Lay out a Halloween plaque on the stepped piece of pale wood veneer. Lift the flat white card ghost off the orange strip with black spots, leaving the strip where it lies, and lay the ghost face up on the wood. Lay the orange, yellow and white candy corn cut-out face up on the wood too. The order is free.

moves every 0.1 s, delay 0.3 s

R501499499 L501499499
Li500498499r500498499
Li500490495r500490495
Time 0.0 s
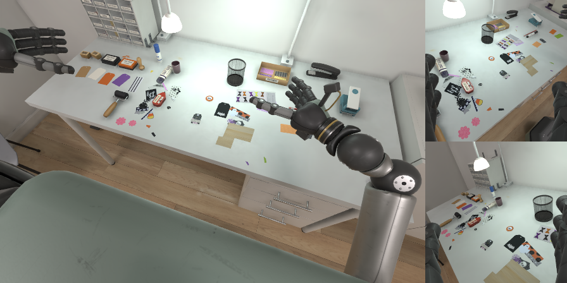C558 R539598346444512582582520553126t500425645i523574647m500574647r477574647e573635229 L403577363580541543550494413126t500576645i523426647m500426647r477426647e380498287

L500499498i500486493r500486493
Li500480489r500480489
R500499498 Li500485491r500485491
Li500487491r500487491
Li500491493r500491493
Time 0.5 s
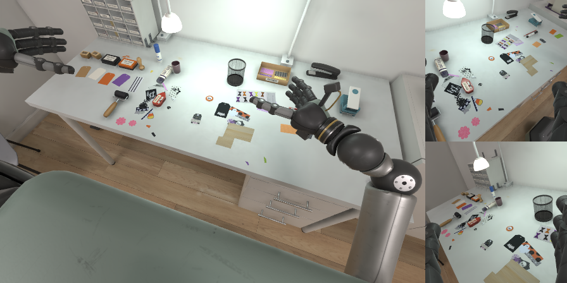C558 R539598346444512582582520553126t500425645i523574647m500574647r477574647e573635229 L403577363580541543550494413126t500576645i523416642m500426647r477416642e380498287

hold
Li500497497r500497497
R509499497500502500500 L504503498500498501500t500496500m500504500
R521499494500506500500 L510510498499495501500t500493500m500508500e503494497
R535500491500511500500 L516516497497492502500t500490500m500510500e506492497
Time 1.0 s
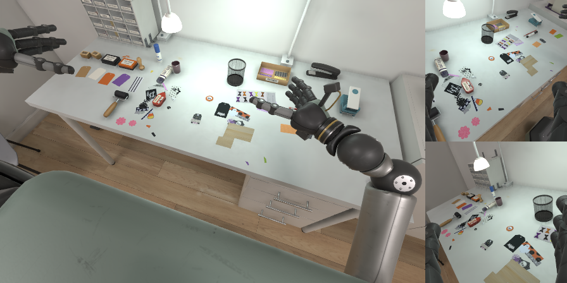C558 R539598346444512582582520553126t500425645i523574647m500574647r477574647e573635229 L403577363580541543550494413126t500576645i523398630m500426647r477398630e380498287

R545500488501514500500 L520521497497490502500t500489500m500510500
R550499487501516500500 L522526497496488503500t500491500m500510500
R551499488500517500500 L523527497496488503500t500492500m500511500
R551499488500517500500 L522527497496488504500t500494500m500511500
R551499488500517500500 L522528497495488504500t500494500m500511500
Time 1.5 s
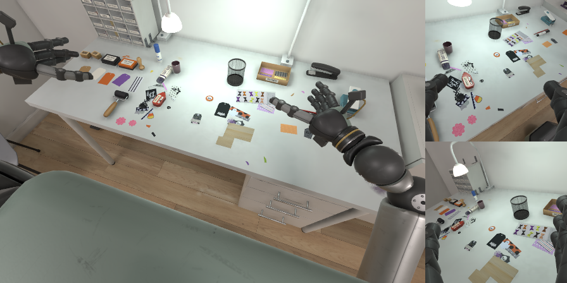C558 R556598342459512590590520538126t500425645i523574647m500574647r477574647e574635222 L410586363573544552561492421108t500564646i523401632m500438647r477401632e383494287

R548499488500515501500e491501487 L522526497496488503500t500494499m500511497
R546500489500514501500 L522526497496488503500t500493499m500511493e506504515
R538500491500513500500 L520524497496489503500t500492499m500511489e505505515
R530500493500510500500 L517519498497491502500t500491499m500510486e502506512
R519499495501506500500 L511511498498494501500t500491496m500504493
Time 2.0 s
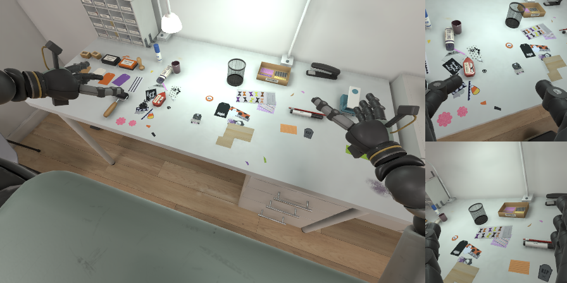C558 R585598336490512599598520508126t500425645i523574647m500574647r477574647e571636211 L422603362556554563579490439079t500554645i523401632m500457644r477401632e389493295

Lt500490493m500504495
R501499498500501500500 Lt500491490m500503498
L500499499t500491488
Lt500491491m500501500
Lt500492499i500498498m500511496r500498498
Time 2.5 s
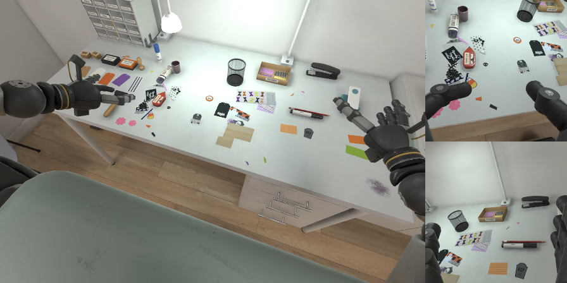C558 R594598334500512599598520498126t500425645i523574647m500574647r477574647e569636209 L427609361548557566584490447054t500540639i523401632m500468631r477401632e389495298

Lt500503502i500496497m500501500r500496497
Lt500502498
Lt500499498m500498501
L497499499500498501500t500498497m500498500
L493499499500497501500e495501494
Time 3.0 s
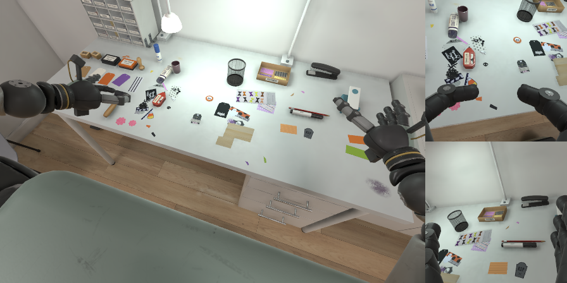C558 R594598334500512599598520498126t500425645i523574647m500574647r477574647e569636210 L427609362549557566584490447043t500534632i523399631m500472630r477399631e389495298

L491500499500495500500e490503490
L488501499500494500500e488505488
L485502500500493500500e487506487
L484503500500491500500e485508485
L483505498500490499500e482510483
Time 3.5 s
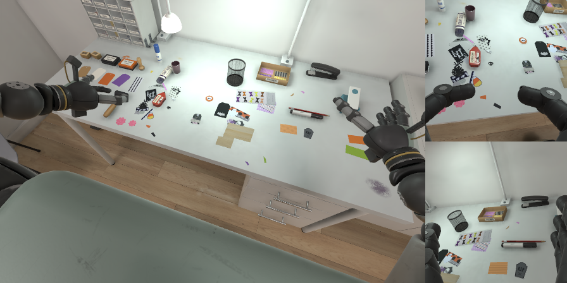C558 R594598334500512599598520498126t500425645i523574647m500574647r477574647e569636210 L423610362544557569588490453043t500532629i523397629m500471630r477397629e386496294

L483507497499489499500e481512481
L483509496499489499500e480514480
L485511495498489499500e480518480
L489514495498489498500e479520481
L492516494497489498500e479524481
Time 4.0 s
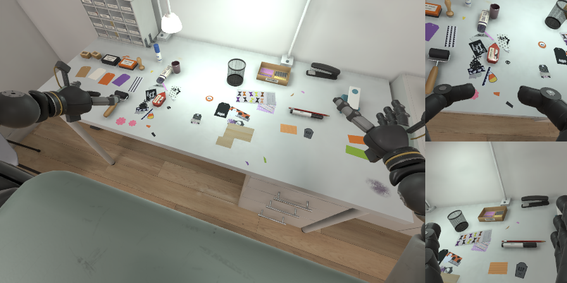C558 R594598334500512599598520498126t500425645i523574647m500574647r477574647e569636210 L414613362532557575594488468043t500532629i523397629m500471630r477397629e378500287

L496518494496490498500e481526483
L501519494496491497500e482529485
L506520493496493497500e483531488
L511519494496494498500e485532491
L516519495495495498500e488533495
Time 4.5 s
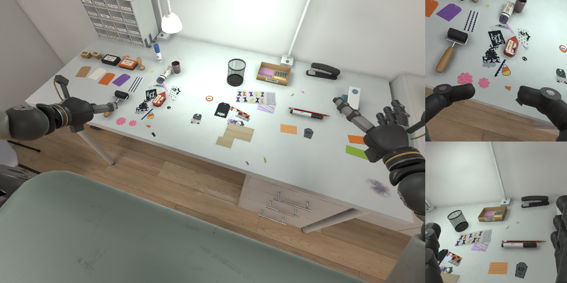C558 R594598334500512599598520498126t500425645i523574647m500574647r477574647e569636210 L409623359519561577598483490043t500532629i523397629m500471630r477397629e365515275

L520519496495496498500e490534499
L523516497496498499500e492533502
L526514497496500500500e495532506
L527511498497501501500e496529508
L527508500498502501500e499527511
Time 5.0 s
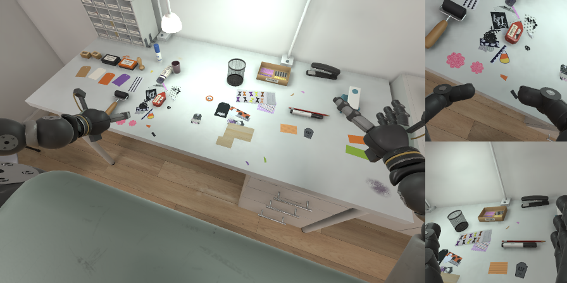C558 R594598334500512599598520498126t500425645i523574647m500574647r477574647e569636210 L417634357515566573598478499043t500532629i523397629m500471630r477397629e359532273

L528506501498503502500e501524515
L527503501498503503500e501522514
L526500501499504503500e503518515
L523498502500504504500e503515517
L520498502501504504500e505513515
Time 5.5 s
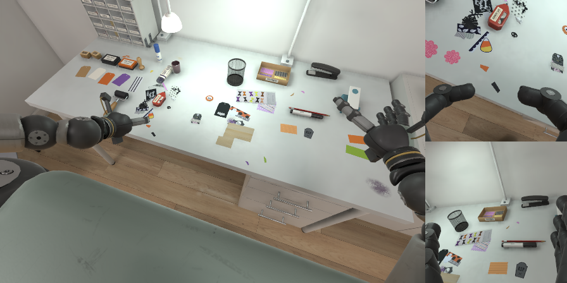C558 R594598334500512599598520498126t500425645i523574647m500574647r477574647e569636210 L432638358516570570598481497043t500532629i523397629m500471630r477397629e359547279

L518496503501504504500
L516496503501504504500
L514495503502504504500
L511495502502503503500
L508495501501502503500
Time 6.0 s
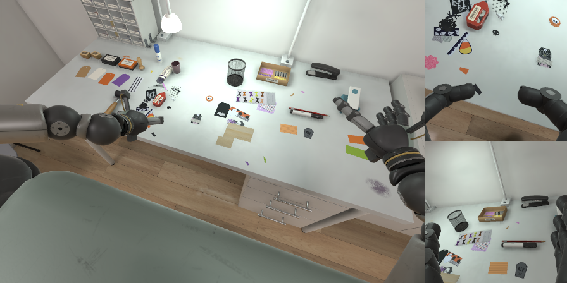C558 R594598334500512599598520498126t500425645i523574647m500574647r477574647e569636210 L442638359516570569599488490043t500532629i523397629m500471630r477397629e361552286

L506496501501502502500
L504497501501501501500
hold
hold
hold
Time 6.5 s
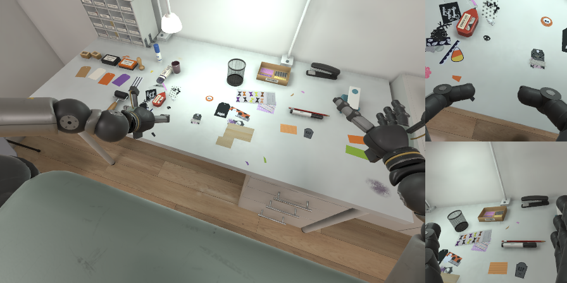C558 R594598334500512599598520498126t500425645i523574647m500574647r477574647e569636209 L446636361516569570599493485043t500532629i523397629m500471630r477397629e363554292

hold
L501499498
L501498497
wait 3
L504505510t500501500m500498501
L508512522500501501500
L511519532m500498500
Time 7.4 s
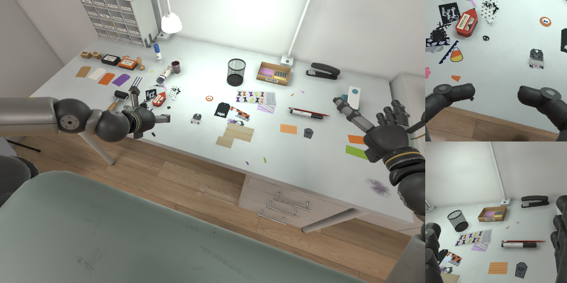C558 R594598334500512599598520498126t500425645i523574647m500574647r477574647e569636210 L447635361516569570599493485043t500532629i523397629m500471630r477397629e363554292

L512524537
L512528538501500500500
L512529536
L509528528
L507526520
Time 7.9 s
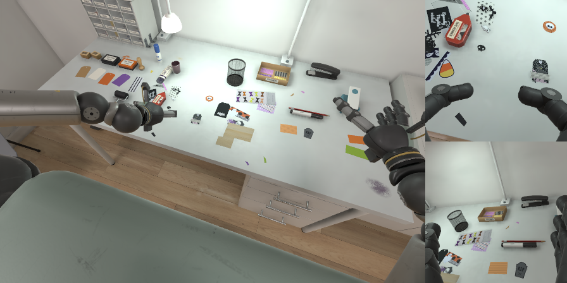C558 R594598334500512599598520498126t500425645i523574647m500574647r477574647e569636209 L451644373516570570598494484046t500532629i523397629m500469631r477397629e369560303

L504521513
L502515507
L501507502
hold
hold
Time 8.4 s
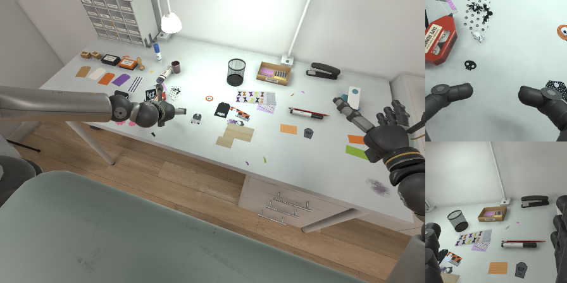C558 R594598334500512599598520498126t500425645i523574647m500574647r477574647e569636209 L455659388516569570598494484046t500533629i523397629m500468631r477397629e379569313

hold
L500500499
L500502499
L500504499
L500504499
L500504499e504500504
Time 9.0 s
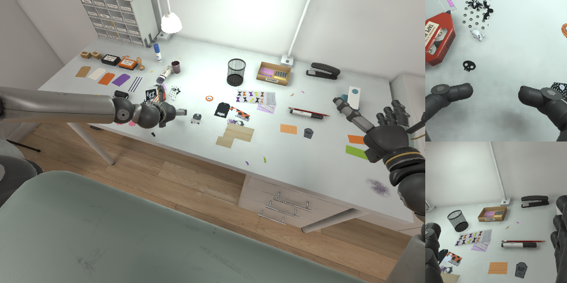C558 R594598334500512599598520498126t500425645i523574647m500574647r477574647e569636209 L456661389516569571598494484046t500533629i523397629m500468631r477397629e380570314

L501504499
L500498499
hold
hold
hold
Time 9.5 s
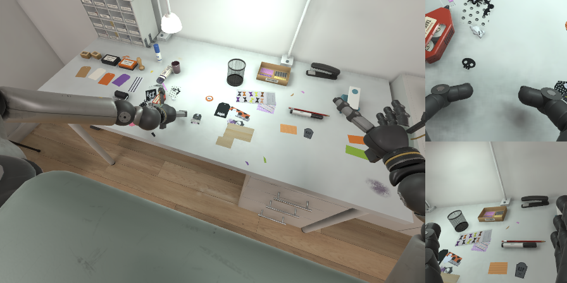C558 R594598334500512599598520498126t500425645i523574647m500574647r477574647e568636209 L456663389515569571599495484046t500533629i523397629m500468631r477396628e381570315

hold
L501499499r500501501
L503499498
L511500493499500500500
L521501486498501501500
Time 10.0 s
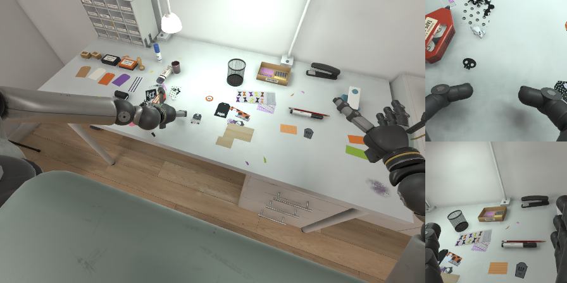C558 R594598334500512599598520498126t500425645i523574647m500574647r477574647e569636209 L455663389516569571599494484046t500533629i523397629m500468631r477397628e381570315

L530501481497501501500
L535500477496500500500r500501500
L535500476495500500500
L535500475495500500500r500502501
L533500474495500500500r500502502
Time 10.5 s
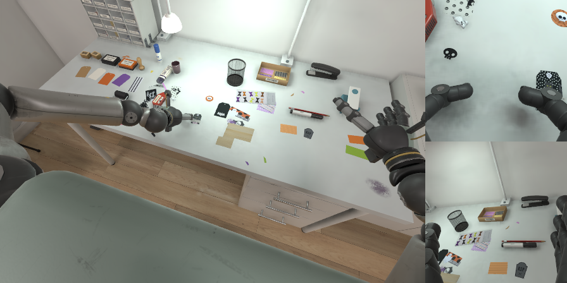C558 R594598334500512599598520498126t500425645i523574647m500574647r477574647e569636209 L465663383516572568598495483046t500533629i523397629m500468631r477396628e386573319

L533500473495501500500r500504504
L532500473496501500500r500505504
L532500472496500500500r500503503
L532500470495500501500
L531501470495500501500r500501501
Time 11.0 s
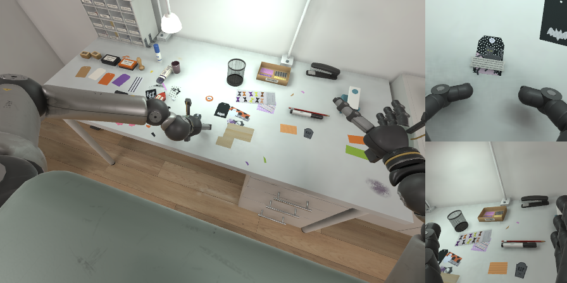C558 R594598334500512599598520498126t500425645i523574647m500574647r477574647e568636209 L483664369516578561598494483046t500533629i523397629m500468631r477397628e398580326

L529501470495500500500r500502502
L528500470495500500500
L522500475496500500500
L516500481498500500500e526507504
L507500490499500500500
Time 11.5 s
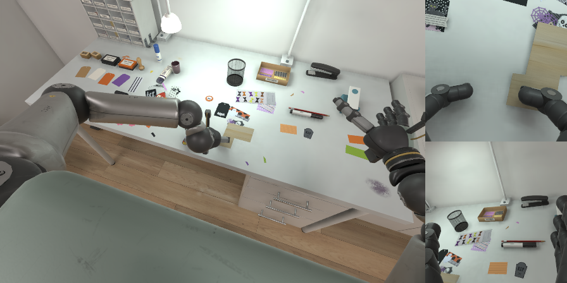C558 R594598334500512599598520498126t500425645i523574647m500574647r477574647e568636209 L500664353515583554598494482046t500533629i523397629m500468631r477397628e417591330

hold
hold
hold
L499500496e500498501
L498500493e501496503
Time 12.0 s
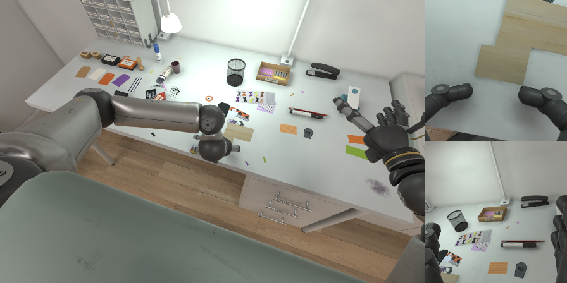C558 R594598334500512599598520498126t500425645i523574647m500574647r477574647e568636209 L505664346515584551598494482046t500533629i523397629m500468631r477397629e425593331

L498500492e501494503
L498499494e500493504
L499495496e501492505
L499492498500501500500e501490507
L497491500499506502500e495482508
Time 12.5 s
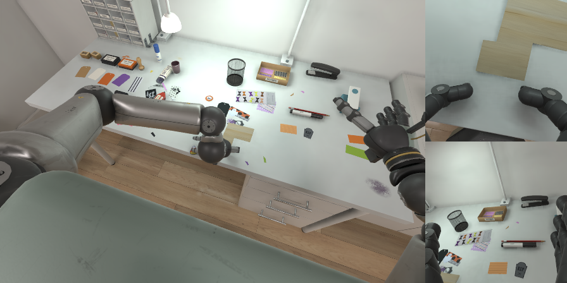C558 R594598334500512599598520498126t500425645i523574647m500574647r477574647e568636209 L505664345514585551598494482046t500533629i523397629m500468631r477397629e426592332

L493492499497510504500r500499499e488476509
L489494499496514505500e482474506
L487496499495516506500
L486497499495517506500
L486498499495516506500
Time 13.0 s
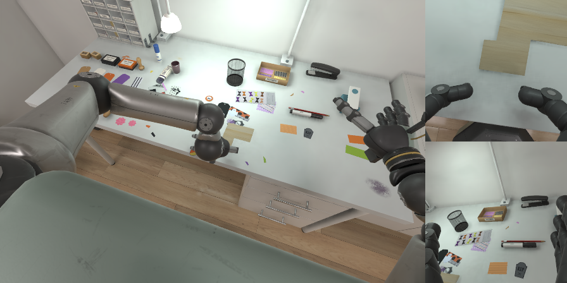C558 R594598334500512599598520498126t500425645i523574647m500574647r477574647e568636209 L503661344517586548596497472046t500533629i523397629m500468631r477399630e423581336

L486499500496516507500
L487500500496516507500
L486501499495517507500
L486501499495517507500
L486501500496516506500
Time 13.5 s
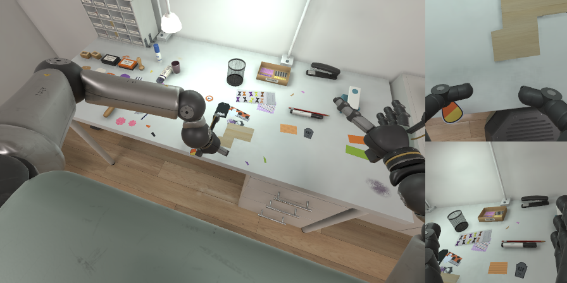C558 R594598334500512599598520498126t500425645i523574647m500574647r477574647e569636209 L496660344518592535583505444046t500533629i523397629m500468631r477398629e412575335

L487502499496516506500
L487502499496516507500
L487502499495516507500
L487502499495516507500
L487503499496517507500
